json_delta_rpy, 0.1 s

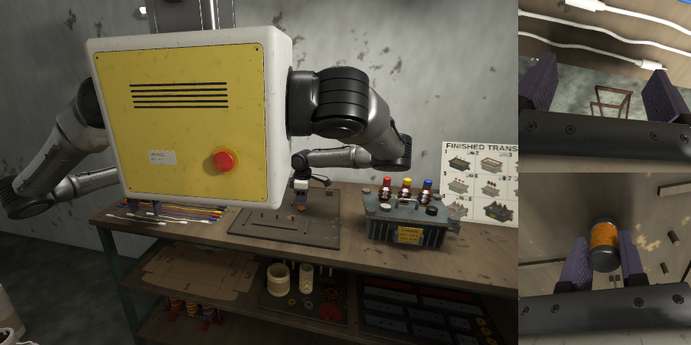R 493 -150 55, 0 0 -100, -100 4 0, 30. L 311 441 60, 0 0 -100, 0 -100 0, 94. Base. Camera -451 -207 573, 90 22 -38, 22 -97 -4

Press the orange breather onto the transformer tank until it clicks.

{"right": {"grip": 0.00}}
